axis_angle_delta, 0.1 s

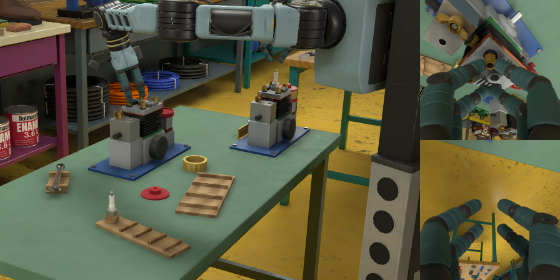R 548 -246 220, 16 -25 -95, 84 54 0, 19, tips 19 -18 131, 19 17 131, -19 17 131, -19 -17 131. L 530 349 187, -14 -26 -96, 88 -47 0, 8, tips 19 12 131, 19 -12 131, -19 -6 128, -19 6 129. Base. Camera -837 1414 648, 67 -67 -32, -69 -72 3

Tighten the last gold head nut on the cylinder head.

right position: 0.0 0.0 0.0; rotation: 0.98 0.13 -0.11 0.1; gripper: 1.8; thumb: 0.0 0.0 0.0; index: 0.0 -0.1 0.0; middle: 0.0 0.0 0.0; ring: 0.0 0.0 0.0
left position: -0.8 0.7 0.0; rotation: 0.00 0.00 -1.00 38.0; gripper: 0.0; thumb: 0.0 -0.7 -0.3; index: 0.0 1.2 -0.5; middle: 0.0 0.6 -0.3; ring: 0.0 -0.6 -0.3
base: 0.0 0.0 0.0
